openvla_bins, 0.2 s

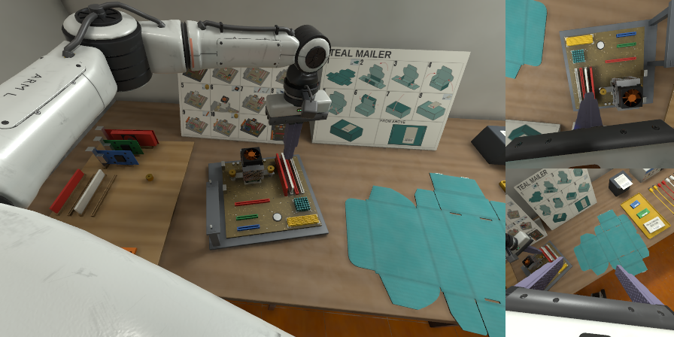R 320 6 178, 14 28 95, 71 64 -29, 128. L 95 -41 572, 0 64 77, -99 13 -11, 0. Base. Camera 531, 0 -64 -77

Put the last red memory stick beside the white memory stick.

128 128 128 128 128 128 255 107 117 112 128 112 109 42 128 128 128
